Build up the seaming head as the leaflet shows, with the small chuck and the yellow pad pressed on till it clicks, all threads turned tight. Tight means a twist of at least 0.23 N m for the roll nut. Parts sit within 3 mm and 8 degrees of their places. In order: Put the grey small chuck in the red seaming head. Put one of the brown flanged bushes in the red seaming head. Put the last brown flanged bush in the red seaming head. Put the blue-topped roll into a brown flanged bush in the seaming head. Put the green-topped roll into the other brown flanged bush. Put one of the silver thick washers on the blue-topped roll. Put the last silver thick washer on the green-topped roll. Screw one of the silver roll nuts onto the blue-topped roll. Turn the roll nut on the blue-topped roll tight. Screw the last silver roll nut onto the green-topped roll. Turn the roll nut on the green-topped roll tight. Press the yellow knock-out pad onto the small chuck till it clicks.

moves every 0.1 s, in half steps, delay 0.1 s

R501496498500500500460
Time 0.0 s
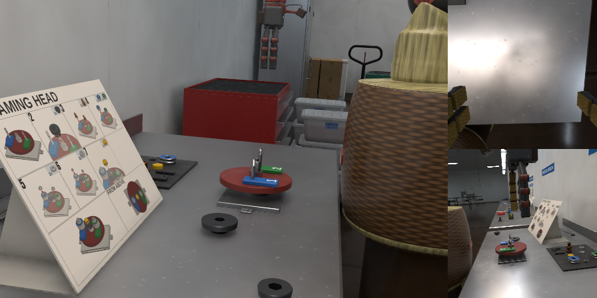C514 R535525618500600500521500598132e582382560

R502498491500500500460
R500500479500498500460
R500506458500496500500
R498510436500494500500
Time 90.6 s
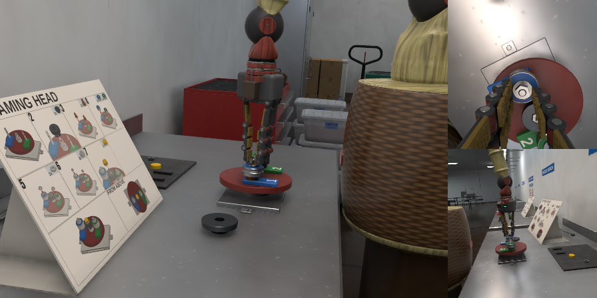C514 R519566510500600500409500542026e553398513

R496498501501380502500
R498498501501382502500
R498496501500388500481
R500496500500422500500
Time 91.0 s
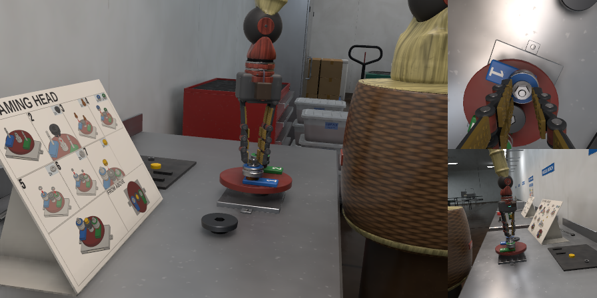C514 R518566510500600500408500461026e552398513

R501496502500460500500
R502496501500486500500
hold
hold
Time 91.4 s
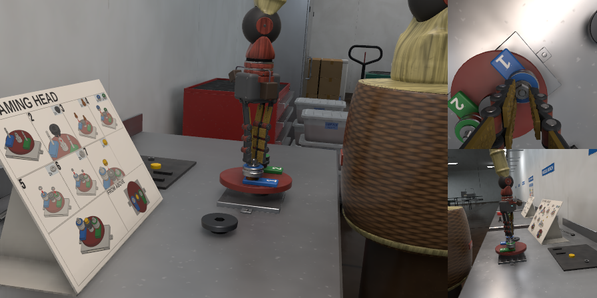C514 R518566510500600500422500437017e552398513

hold
hold
hold
R505496503500546500500
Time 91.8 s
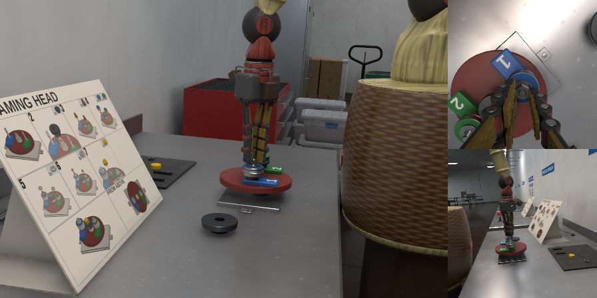C514 R518566510500600500422500437016e552398513

R507496504500594500500
R507496504500620500500
R509496502500620500500
R509496502500620500500
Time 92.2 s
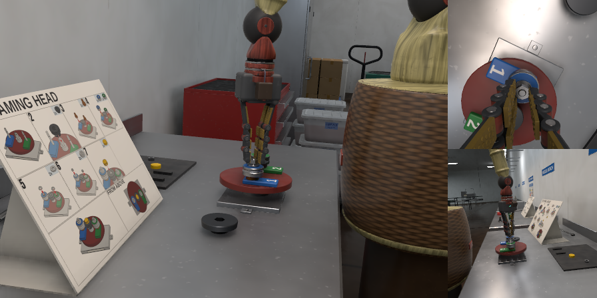C514 R519566510500600500400500494016e553398513

R508498500498620501500
R508498498498620501500
R508498498498620501500
R505496496500620500500
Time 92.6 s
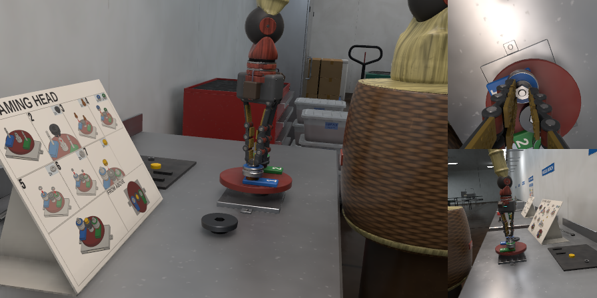C514 R520566510500600500429500570016e553398513

R505496496498620501500
R505496496498620501500
R503496497498620501500
R503496495498620501500
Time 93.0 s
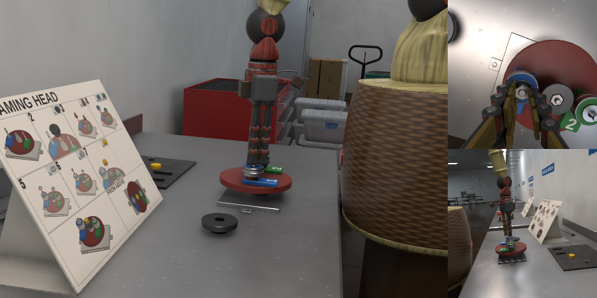C514 R520566509500600500504500600016e553398512

R501496496498620501500
R499496498498620501500
R499496498498622501500
R499496498498622501500
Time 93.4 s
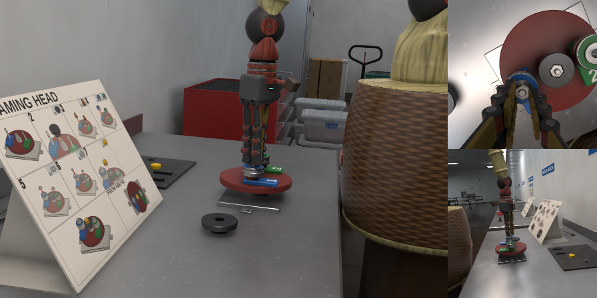C514 R520566508500600501577499564016e552398511

R498496501498620501500
R498496501498620501500
R499496502499612502510
R501496502501574502500
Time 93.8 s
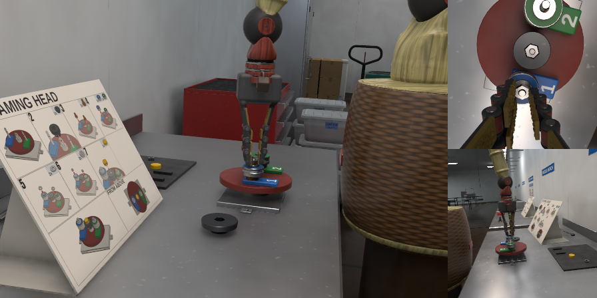C514 R519567508501600500599499486016e552398511

R501496502500532500500e489502499
R502496501
hold
hold
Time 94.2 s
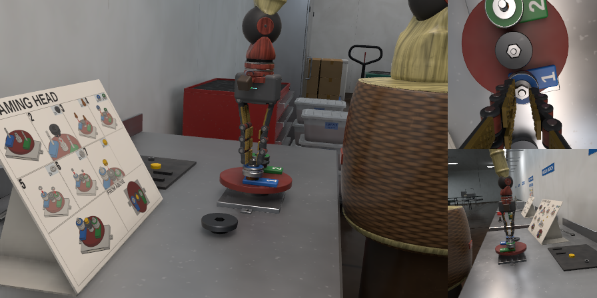C514 R518566508501600500593499463025e551398511

R502498501501492502500
R504498501501454502500
R506498500500410500500
R507496502500386500500
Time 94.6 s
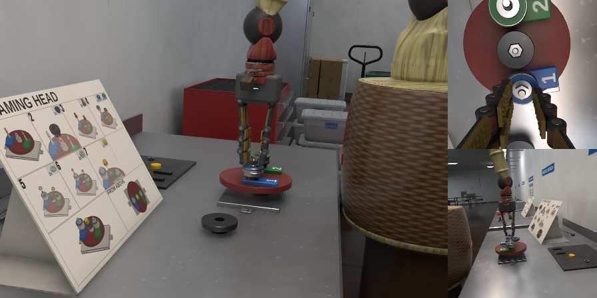C514 R519567508500600500598500482026e551398511

R505496503500382500500
R506496505500382500500
R506496505500380500500
R506498505500380500500
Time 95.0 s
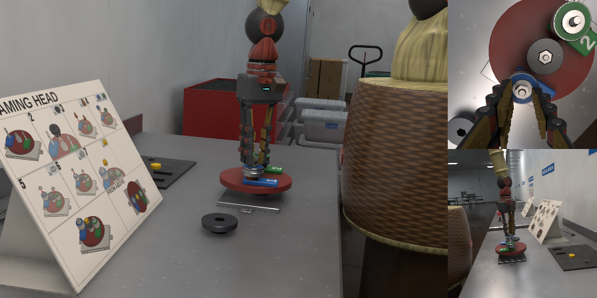C514 R520567508500600500580500560026e552397511

R506498505500380500500
R504498505500382500500
R502496506500382500500
R502496506500382500500
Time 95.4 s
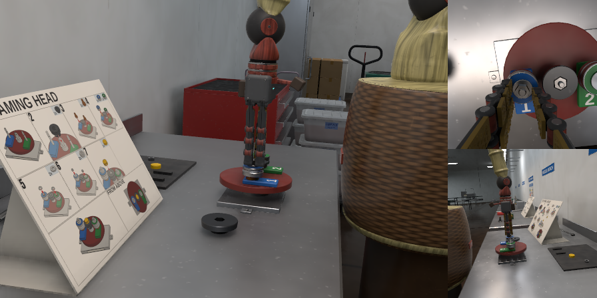C514 R520567509500600500510500600026e552398512

R502496506500380500500
R500496506501380502500
R500496506501382502500
R499498504500382500500
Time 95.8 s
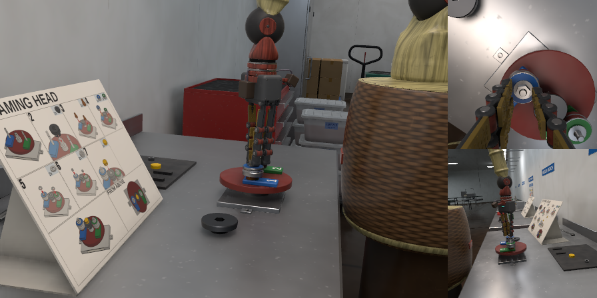C514 R520566510500600500433500574026e552397513

R499498504502380499500
R497498503502380499500
R499496502501382502500
R498496501500382500500
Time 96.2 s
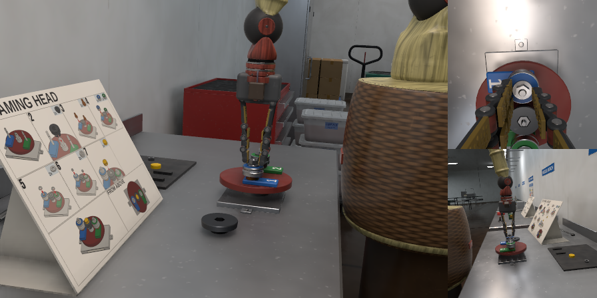C514 R519567510500600500400500501026e551398513

R500496500500388500481
R500498500500420500500
R502498501500460500500
R501498502500486500500
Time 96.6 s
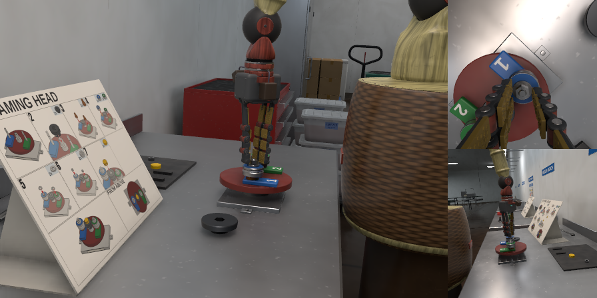C514 R518567510500600500420500440026e551398513

hold
R502496501
hold
hold
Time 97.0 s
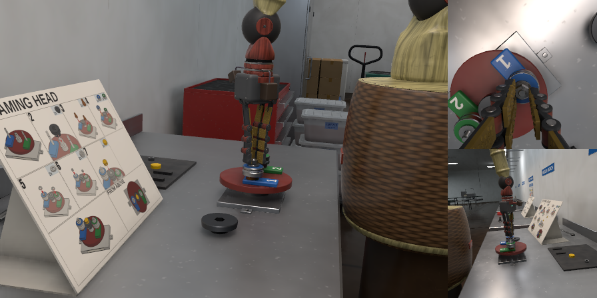C514 R518567510500600500422500437017e551398513

hold
hold
hold
R505496503500548500500
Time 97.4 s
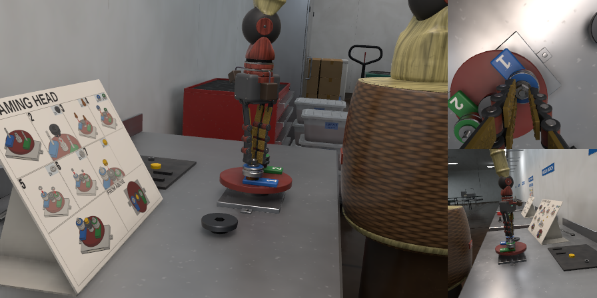C514 R518567510500600500422500437016e551398513

R507496504500594500500
R507496504498618501500
R509496502498620501500
R509496502500620500500
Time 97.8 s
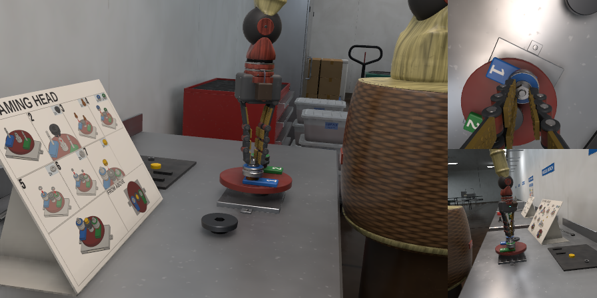C514 R519567510500600500400500493016e551398513

R508496500500620500500
R508496498500620500500
R508496498498620501500
R505496496498620501500
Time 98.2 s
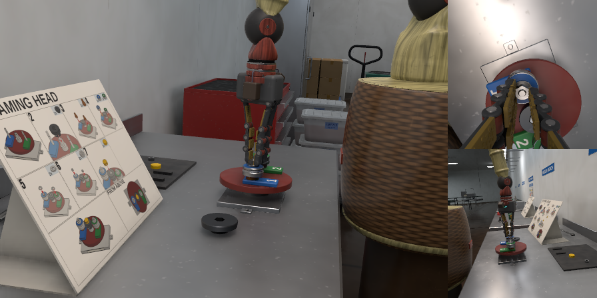C514 R520567510500600500428500570016e552398512

R505496496498620501500
R505496496498620501500
R503496497498620501500
R503496495498620501500
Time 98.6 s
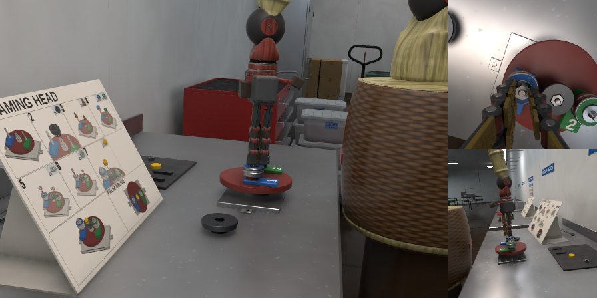C514 R520567509500600500504500600016e552398512

R501496496498622501500
R499496498498622501500
R499496498498620501500
R499496498498620501500
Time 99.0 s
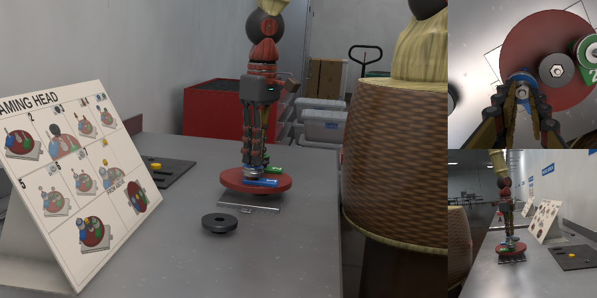C514 R520567508500600500577500563016e551398511

R498496501498620501500
R498496501499620502500
R499496502499612502510
R501496502501574502500
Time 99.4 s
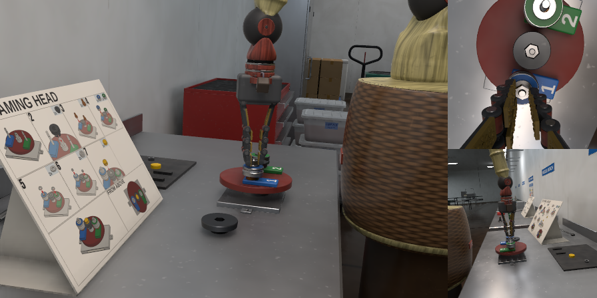C514 R519567508500600500599500486016e551398511

R501496502501532502500
R502496501
hold
hold
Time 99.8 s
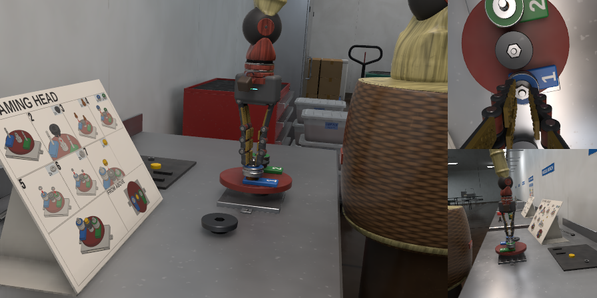C514 R518567508500600500593500463016e551398511

hold
hold
hold
hold
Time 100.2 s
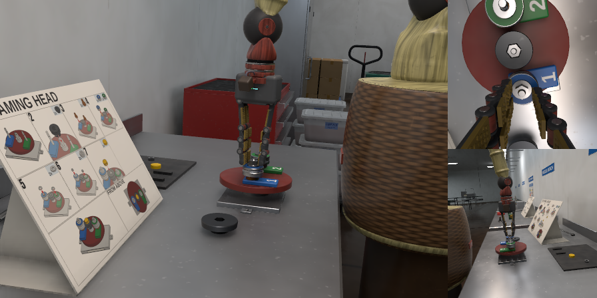C514 R518567508500600500593500464026e551398511

R502498501500492500500
R504498501500454500500
R506496500500412500500
R507496502500386500500
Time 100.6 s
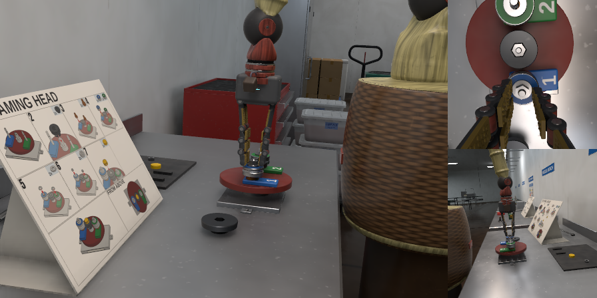C514 R519567508500600500600500492026e551398511

R507496502500382500500
R507498504500382500500
R506498505500382500500
R506498505500380500500
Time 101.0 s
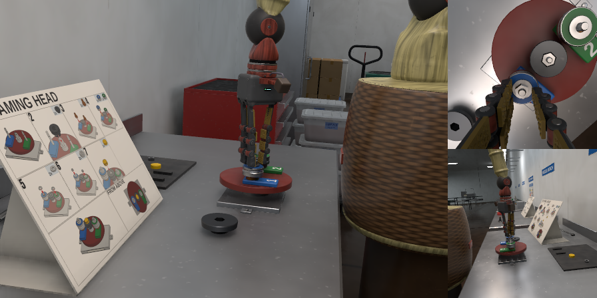C514 R520567508500600500573500568026e551398511

R504496505500380500500
R504496507502380499500
R504496507502382499500
R502498506500382500500
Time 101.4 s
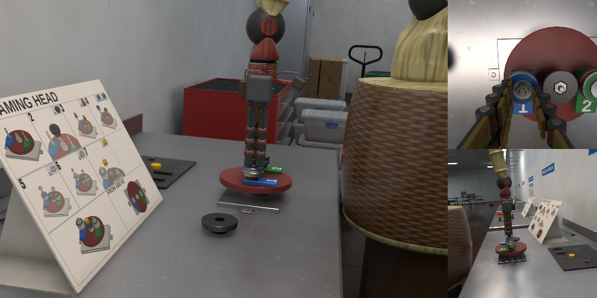C514 R520567509500600500499500600026e551398512

R500496506500382500500
R500496506500380500500
R500496506500380500500
R499498504500382500500
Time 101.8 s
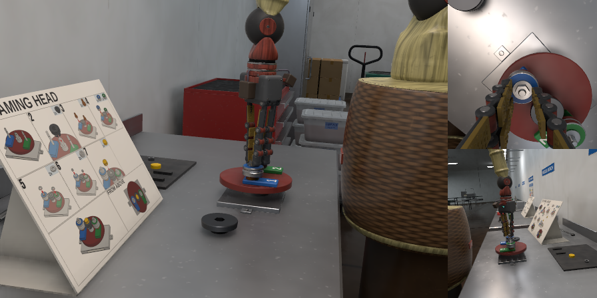C514 R520567510500600500426500567026e551397513

R499498502501382502500
R499498502501380502500
R499496502500380500500
R498496501502382499500
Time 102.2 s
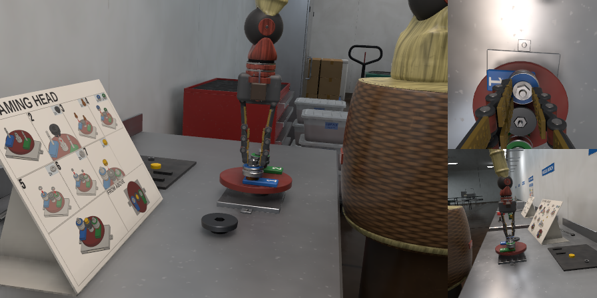C514 R519567510500600500400500491026e551398513

R498496501500388500481
R500498500500422500500
R501498502500460500500
R502498501501486502500
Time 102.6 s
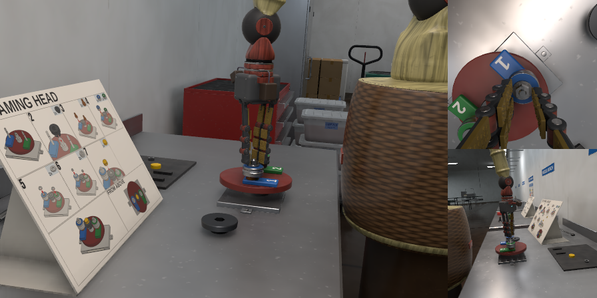C514 R518567510500600500421501439025e550398513

hold
hold
hold
hold
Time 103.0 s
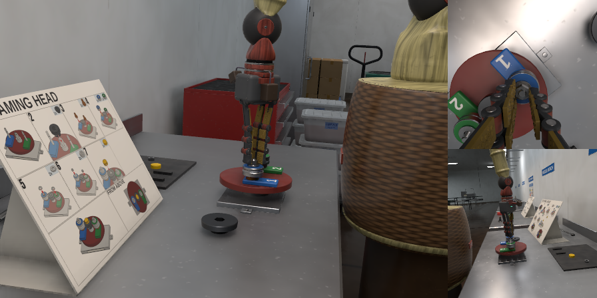C514 R518567510500600500422500437016e551398513

hold
R505496503500546500500
R507496502498594501500
R507496504498620501500
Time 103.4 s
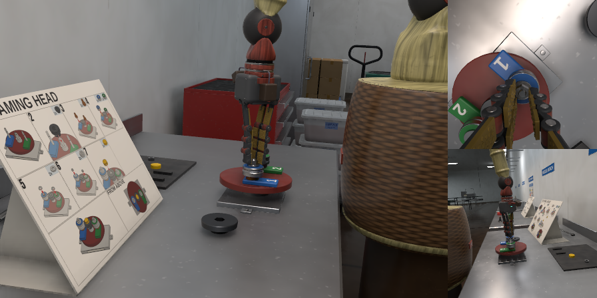C514 R518567510500600500407500464016e551398513

R509496502498620501500
R509496502500620500500
R508496500498620499500
R508496498498620501500
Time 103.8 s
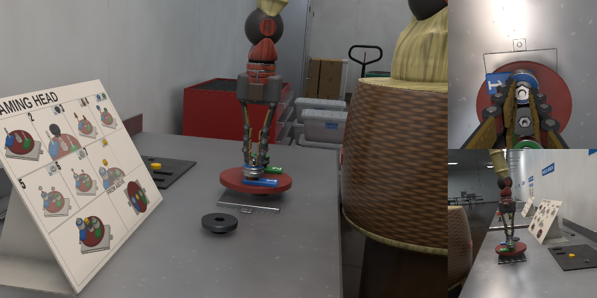C514 R519567510500600501410500545016e551398513

R508496498498620501500
R505496496498620501500
R505496496498620501500
R503496497498620501500
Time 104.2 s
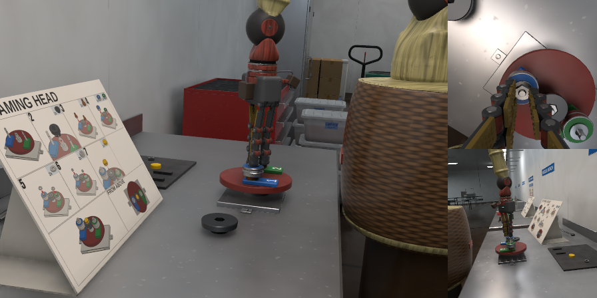C514 R520567509500600501473499596016e552398512

R503496497498622501500
R501496496498622501500
R501496496498620501500
R499496498498620501500
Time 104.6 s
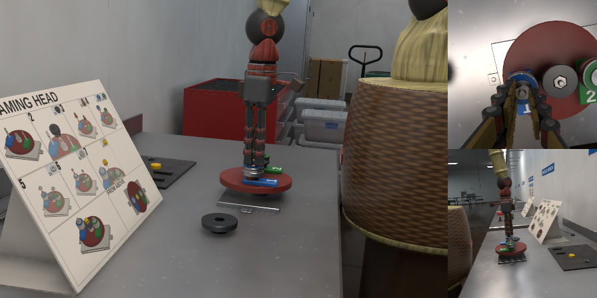C514 R520567508500600501554499584016e551398511

R499496498498616501500
R499496498499596502500
R500496500499572502500
R500496500499554502500
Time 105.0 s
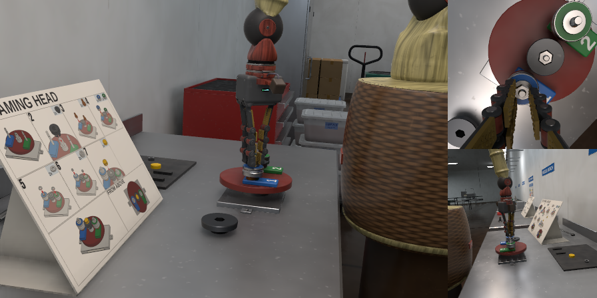C514 R519567508501600501595499533016e551398511

R501496502499544502500
R501496502499536502500
R502496501500530500500
R502496501500526500500
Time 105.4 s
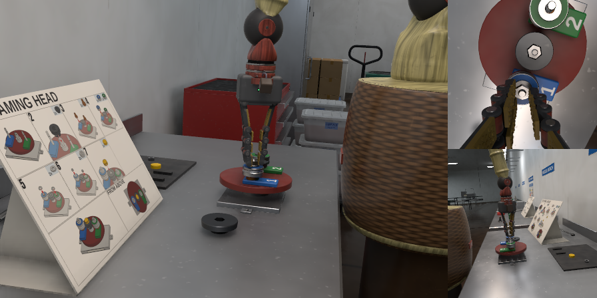C514 R519567508500600500600500508016e551398511

R502496501500522500500
hold
R502496501500508500500
hold
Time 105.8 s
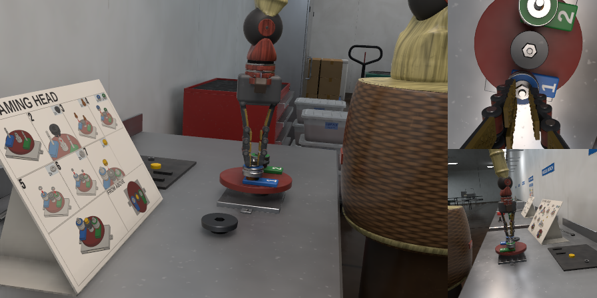C514 R519567508500600500600500500016e551398511

hold
R502496501500504500510
hold
hold
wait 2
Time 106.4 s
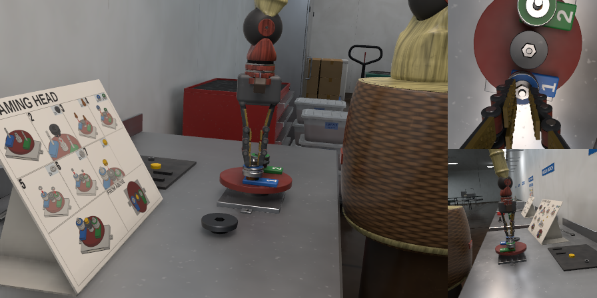C514 R519567508500600500600500498021e551398511

hold
R502496501
R502486501
R503476503501498502500
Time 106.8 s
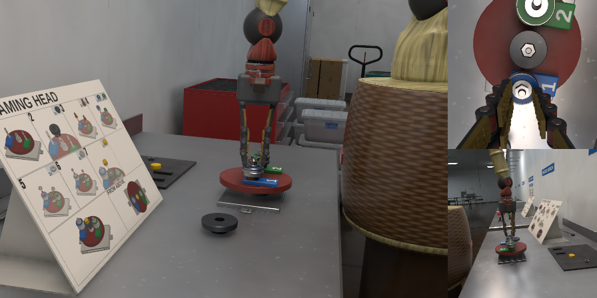C514 R519566508500600500600500497026e552398511

R498466507501492502500
R492464515500486500508
R472470533500478500500
R455482553500470500500
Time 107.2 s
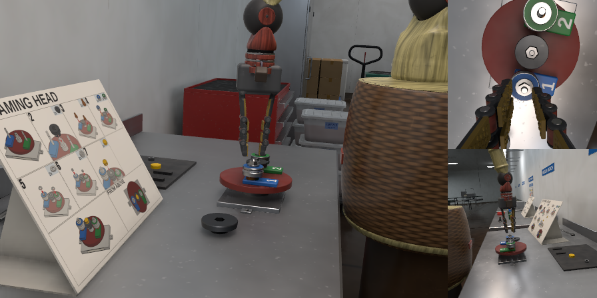C514 R517560510500600500600500507026e555394514

R438494572500466500500
R430500581499464498500
R427506586500464500500
R427510586502464501500
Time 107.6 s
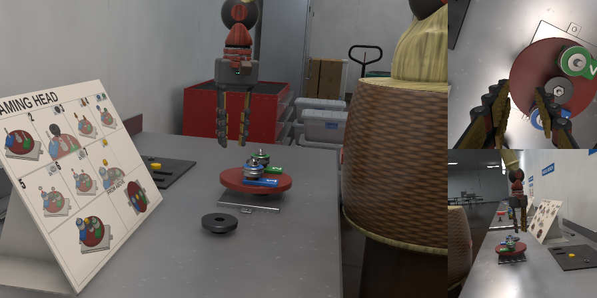C514 R503561526500600499595500531034e549397523

R429514585502466501500
R429516583502466501500
R429518585502466501500
R429520585502464501500
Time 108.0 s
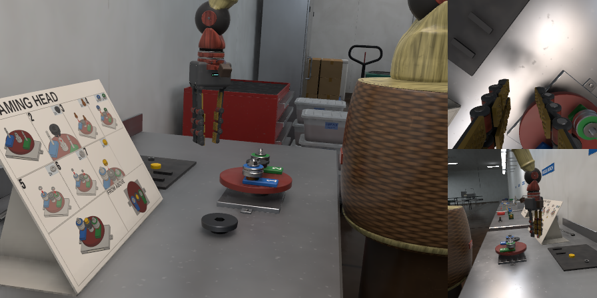C514 R488564543501600500585500552034e541405533

R429522585501464502500
R427522584501464502500
R429524583502466501500
R428526581502466501500
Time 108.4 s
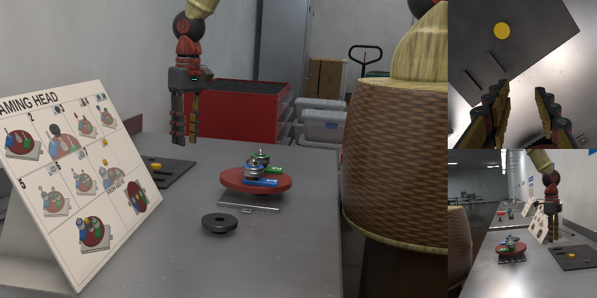C514 R473569560501600499569500572034e532415543

R430528581501466502500
R431530578501464502500
R438530572503464503500
R446530564503466503500
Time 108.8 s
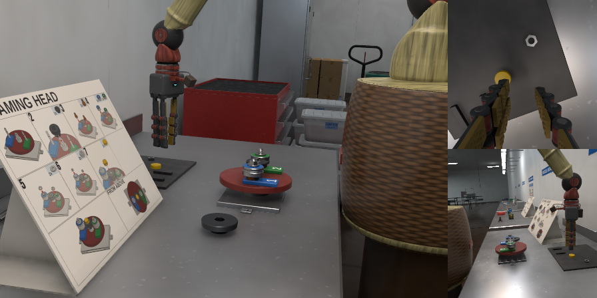C514 R459576576501600499550500587034e525428552

R458524550501466502500
R469522536501466502500
R481518522501472502500
R491512511502480501500
